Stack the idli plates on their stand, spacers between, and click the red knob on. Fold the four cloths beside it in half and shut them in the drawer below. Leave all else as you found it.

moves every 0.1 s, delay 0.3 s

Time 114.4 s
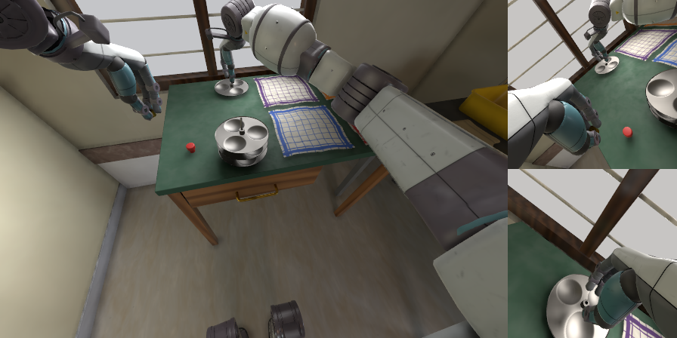C554 R474590445500600500468500595030t521533654i534582654m509583655e565555342 L434562340500600500498500400006t521457653i534432654m509429654e345547251 E486554

R500502500i500499501
hold
R500504500i500499500
R500505500
R500506500
R500506500
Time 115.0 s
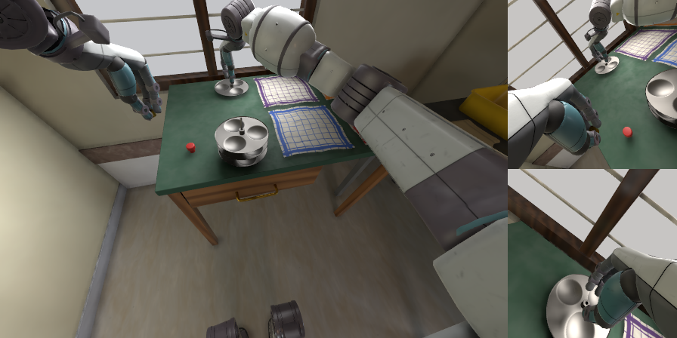C554 R474591446500600500468500595028t521534654i534582655m509583655e565556342 L434562340500600500498500400006t521457653i534432654m509429654e345547251 E486554

R500506499
R500506499
R500506500
R500505500
R500504500
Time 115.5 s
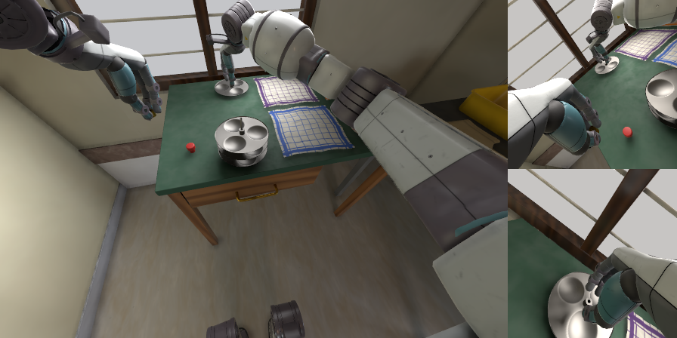C554 R474594445500600500468500595028t521534654i534581655m509582655e565557342 L434562340500600500498500400006t521457653i534432654m509429654e345547251 E486554

R500503500
R500503500
R500502500
R500502500
R500502500
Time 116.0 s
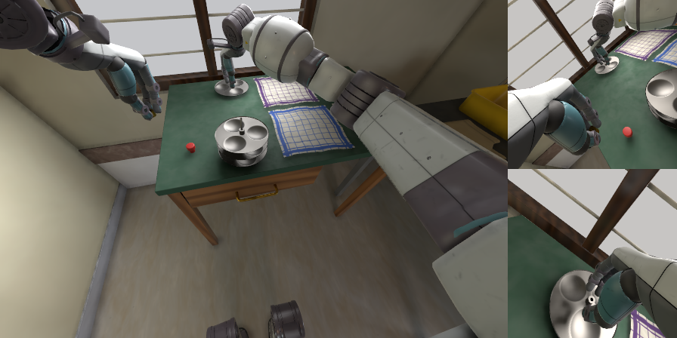C554 R474596445500600500468500595028t521534654i534581655m509582655e565558342 L434562340500600500498500400006t521457653i534432654m509429654e345547251 E486554

R500502500
R500502500
hold
R500502500
hold
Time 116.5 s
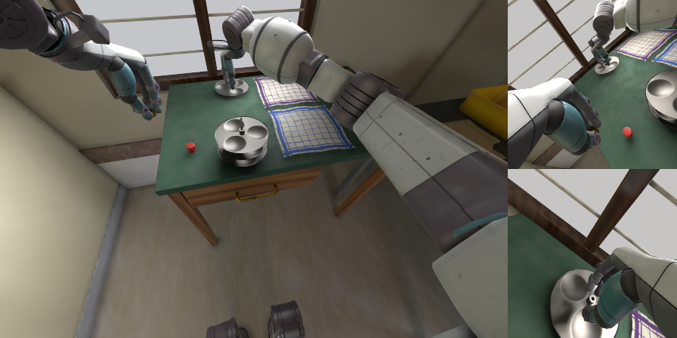C554 R474597445500600500468500595028t521534654i534581655m509582655e565559342 L434562340500600500498500400006t521457653i534432654m509429654e345547251 E486554

R500500500
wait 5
Rt500502500m500498500
Rt500505500i500496500m500495500
Rt500506500i500495500m500494500
Rt500506500i500495500m500494500
Rt500506500i500495500m500494500
Rt500506500i500495500m500494500
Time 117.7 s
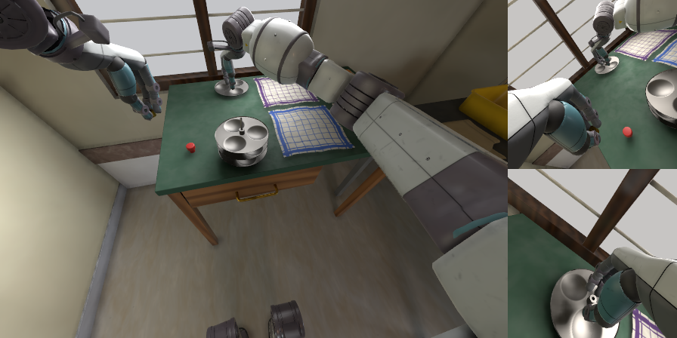C554 R474598445500600500468500595024t521536654i534581655m509580655e565559342 L434562340500600500498500400006t521457653i534432654m509429654e345547251 E486554

Rt500506500i500495500m500499499
Rt500501500i500495500
Ri500495500
Rt500500499i500494500
Rt500505498i500499499m500498499 Lt504482494m499510495
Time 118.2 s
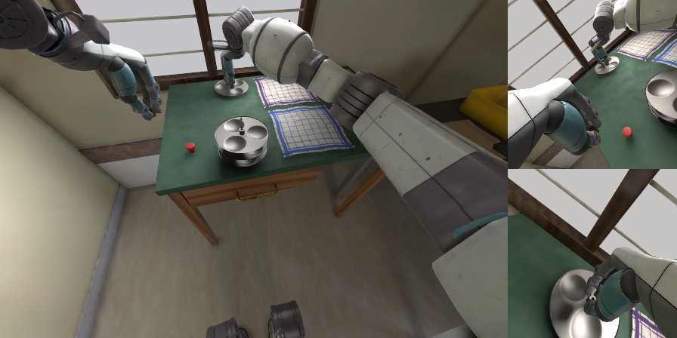C554 R474598445500600500468500595009t521544654i534572655m509573655e565559342 L434562340500600500498500400006t521457653i534432654m509429654e345547251 E486554

Rt501513496i499497498m500495498
Rt502518495i498495497m500492497
Rt502516495
hold
Rt501514495i499494498m499491496
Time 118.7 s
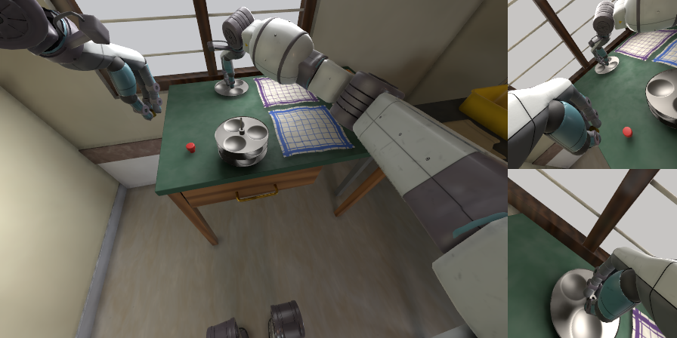C554 R474598445500600500468500595005t521546653i534568654m509574654e565559342 L434562340500600500498500400006t522457653i534432654m509430654e345547251 E486554

hold
Rm499490496
Rt500515495
hold
hold
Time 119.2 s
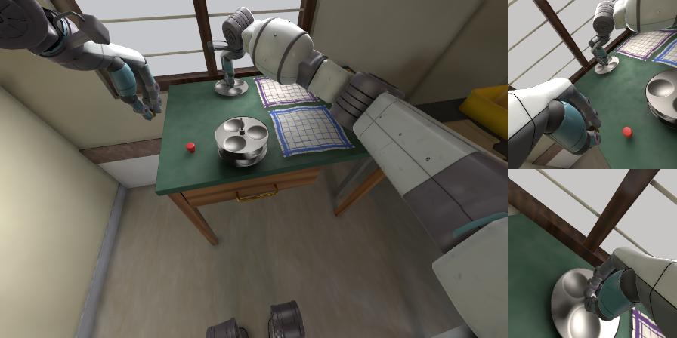C554 R474598445500600500468500595002t522548653i534566654m509575654e565559342 L434562340500600500498500400006t522457653i534432654m509430654e345547251 E486554

Rt500516495i498495498
Rt500516494m500489495
Ri498494498
hold
Rt500517494
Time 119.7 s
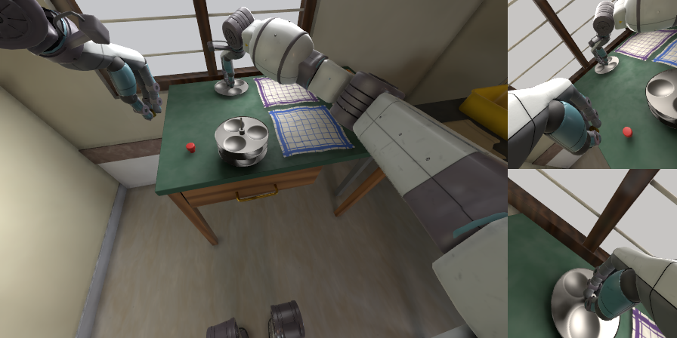C554 R474598445500600500468500595001t522549653i533566654m508575655e565559342 L434562340500600500498500400006t522457653i534432654m509430654e345547251 E486554

R500496500m499488495 L502500500
R500491500t500518493i499493497 L504500500
R500483500 L507500500
R501474499 L510499500t502482494m499508496
R503469497 L513499501
R507468494 L515500501
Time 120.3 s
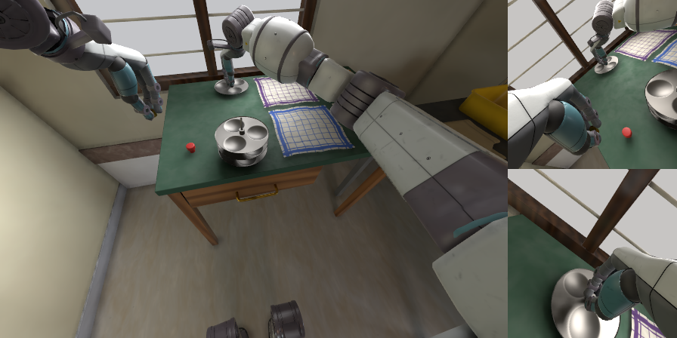C554 R474596445500600500468500595001t522549653i533566654m508574655e565558342 L435562340500600500498500400006t522457653i534432654m509430654e345547252 E486554

R513472490 L516500501
R519478485500499500500 L515500501
R524484481500498500500 L516500501
R526488479 L516500501
R526491479499499500500t499517494i498495498m500487494 L516499501
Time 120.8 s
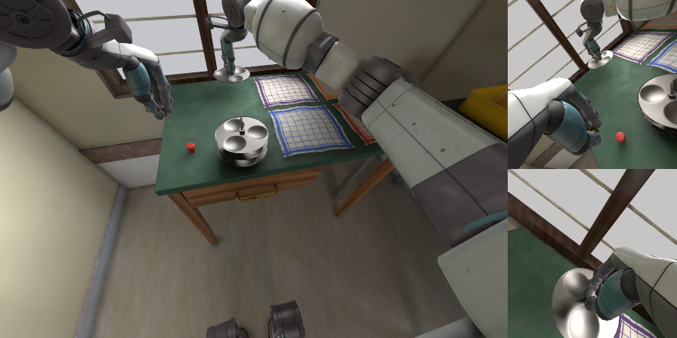C554 R477581443500600501468499595000t522549652i534565653m508575655e570552343 L441562341500600500498500400005t521457653i534432654m508430654e349547258 E486554

R526492479499498499500 L514500501
R526492479 L514500501e508497512
R526492478499498500500e530504490 L515500500
R527492479 L515499500
R527492479499499500500 L516500501
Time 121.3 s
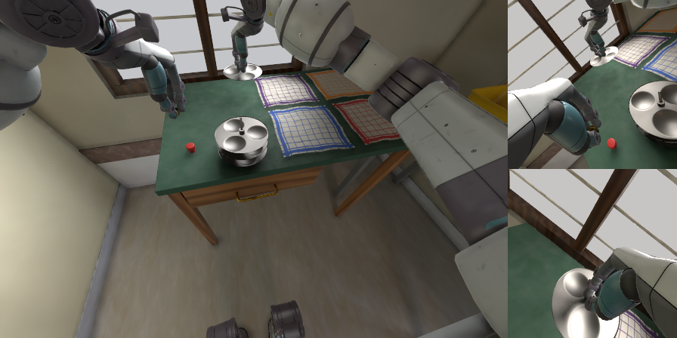C554 R490575432500600501465499594001t522549653i533565653m508575655e587552339 L449562341500600500498500400005t521457653i534432654m508430654e353548265 E486554

R526491479499499500500 L515499502
R526492479499498500500 L515500501
R527492479 L515500501
R526492478499498500500 L515500501
R525492477 L515500501
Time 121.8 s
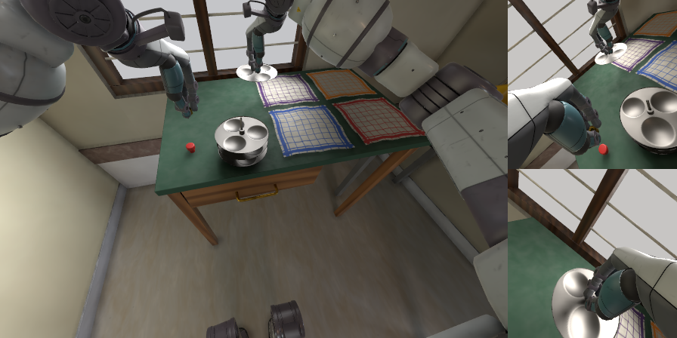C554 R504570420500600501463499593001t522549653i533565653m508575655e604552333 L458562342501600500498500400005t521457653i534432654m508430654e358547272 E486554

R524492476499499500500 L515500500e509496511
R522493475499498499500t498517493i499496498 L515499501
R520494473 L515499501
R518495471499498500500 L515500501
R517495470 L515500501
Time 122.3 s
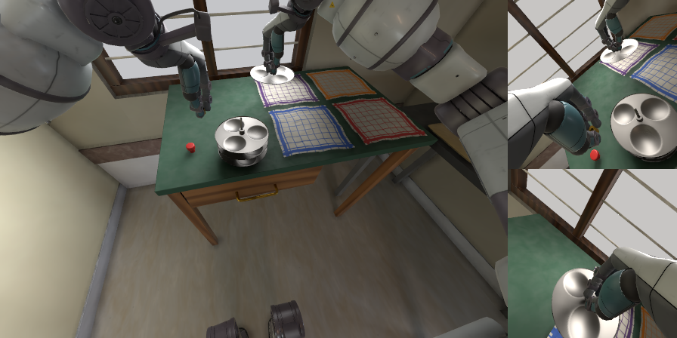C554 R518566408500600501460499592001t522549653i533565653m508575655e619551325 L466562343500600500498500400005t521457653i534432654m508430654e363547279 E486554

R516495470500499500500 L515500501
R515496469499498500500 L514500501
R515496469499498500500 L515500501
R515495470 L515501501
R515495469499498500500 L516501500
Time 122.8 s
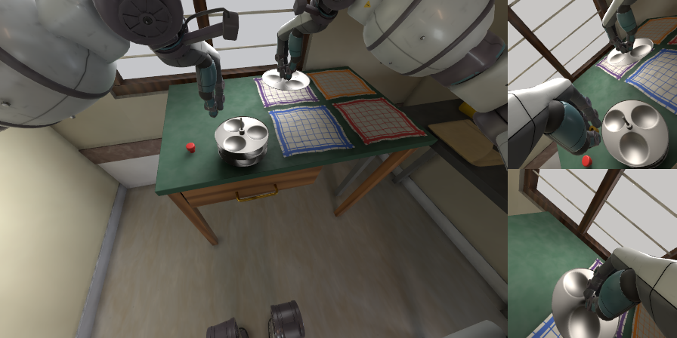C554 R528564393500600501457499591001t521549652i533565653m508575655e632549315 L474562343501600500498500400005t521457653i534432654m508430654e369546285 E486554

R515495469m500486493 L515501501t501482494
R515496469499498500500 L515502501
R515496470 L514503501e511497509
R514496473500499500500 L512504501
R512496476500499500500 L510504501t502483494
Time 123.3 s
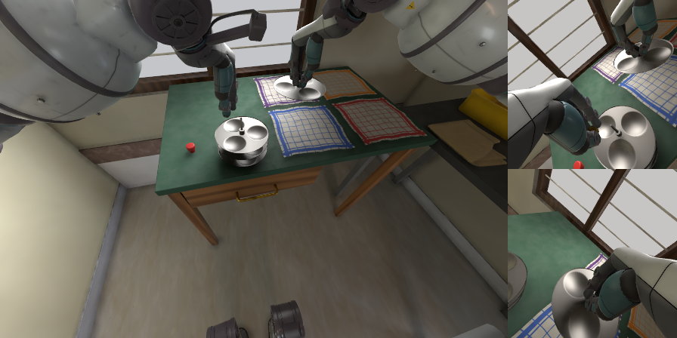C554 R536562376500600501454500589001t521549652i533565653m508575655e644547304 L482562344501600500498500400005t521457653i534432654m508429654e376547291 E486554

R509497482499499500500i500497499 L508505501t502489497i498507498m500505498
R507498488499499500500 L505503501
R503499493 L503502501
hold
R500499500
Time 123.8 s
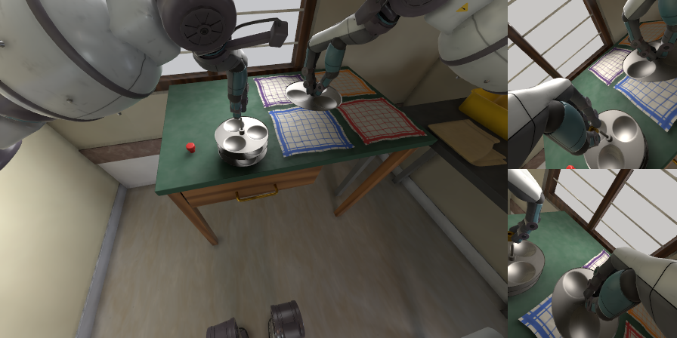C554 R542560362500600501453499588001t521549653i533565653m509575655e653543293 L488564345500600500498500400006t520457653i534432654m509429654e381547295 E486554

hold
Lt502487496i499508496m500506497
L501501500
L502502501t502486496
L502503501
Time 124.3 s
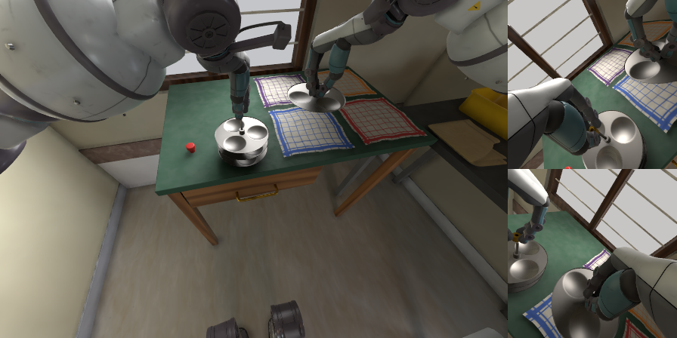C554 R543559360500600500452500588001t521549652i534565653m509575655e655543292 L489565345501600500498500400006t520458653i533432654m509429654e381547295 E486554

Li498507498
Rt499517494i499498499m499485492 L500503500
L500503500
L499504500
L500503500
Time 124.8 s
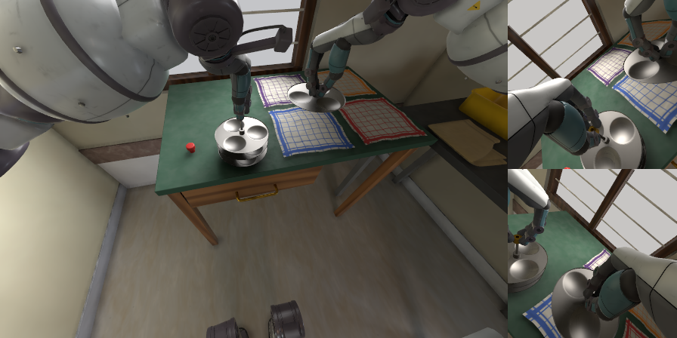C554 R543560360500600500452500588001t521549652i534565653m509575655e655543292 L490566345501600500498500400006t520458653i534433654m509429654e382547296 E486554

L500503500
L500503500
L500504500
L500504499
L500504499t503486496i498508497
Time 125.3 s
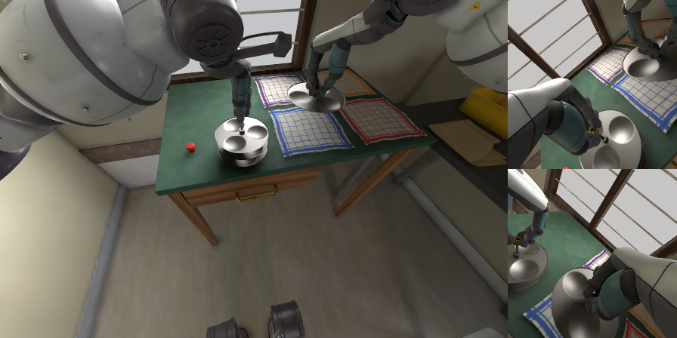C554 R543560360500600500452500588001t521549653i534565653m509575654e655543292 L490568345501600500498500400006t520458653i534433654m509429654e382549295 E486554

L500504500
L500505500
L500506500
L500506500
L500505500
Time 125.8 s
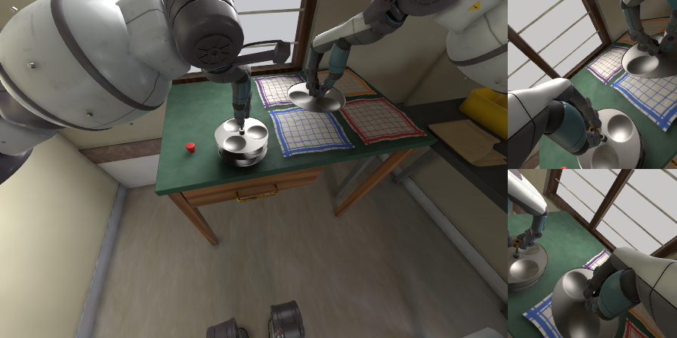C554 R543560360500600500452500588001t521549653i534565653m509575654e655543292 L490570345501600500498500400006t521458653i534433654m509429654e381550295 E486554

L500505500t503485495
L500506500
L500506500t503484495i497509496m499507497
L500506500
L500504500t503484495
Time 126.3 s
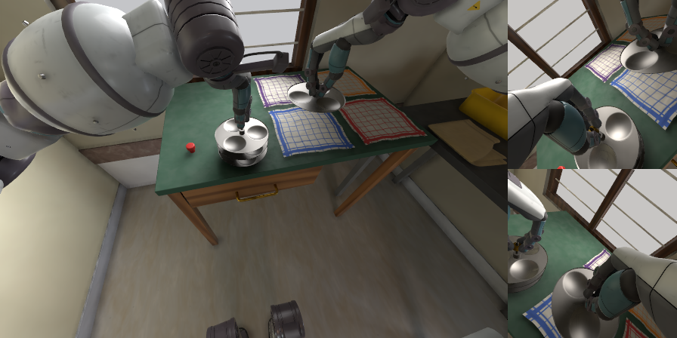C554 R543560360500600500452500588001t521549653i534565653m509575654e655543292 L489573345500600500498500400006t521457653i534433654m509429654e381552294 E486554

Lt503483495i498510496
Lm500508497
Li498511496
Lt503482494
hold
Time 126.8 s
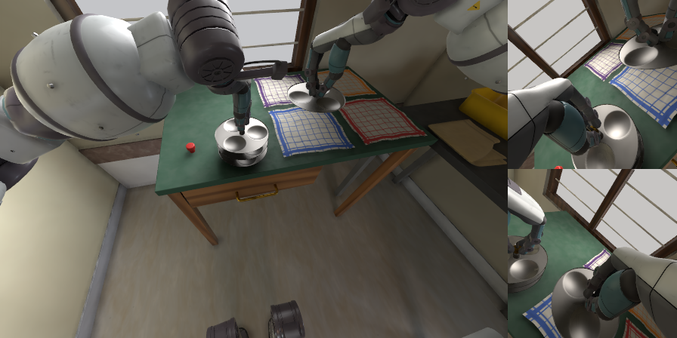C554 R543560360500600500452500588001t521549653i534565653m509575654e655543292 L489575345501600500498500400006t521457653i533432654m509429654e381554294 E486554

L500501500
L500502500
L500503500
L500502500
Rt500517494i499499500m499484492 L500502500
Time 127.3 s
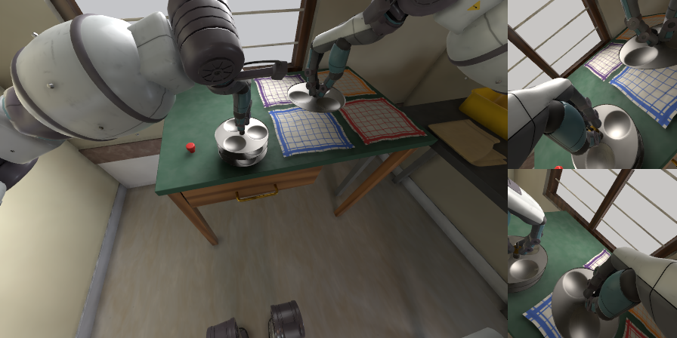C554 R543560360500600500452500588001t521549653i534565653m509575654e655543292 L489575345501600500498500400006t521457653i534433654m509429655e381554294 E486554

L500502500
L500502500e500496500
L500502500e500496500
Le500499500
L500502500
